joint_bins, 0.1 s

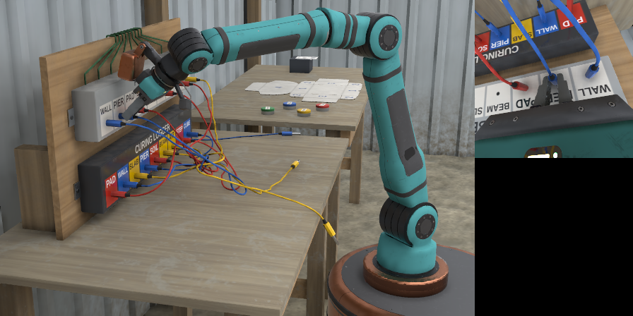R joints -30 12 82 -38 57 59, 845 316 254, 68 -20 -70, 28 96 0, 14. Camera 593 1914 637, 0 -95 -30, -100 1 -1

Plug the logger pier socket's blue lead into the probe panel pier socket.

128 128 128 128 128 128 126
